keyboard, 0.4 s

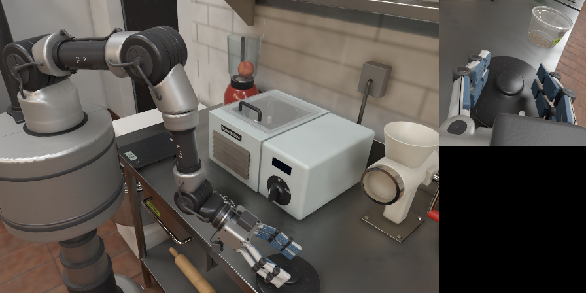R 147 621 518, 81 42 -41, -46 0 -89, 73. Camera 687, 0 52 85, 100 0 0

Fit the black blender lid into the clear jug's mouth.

> d4 f7 s2
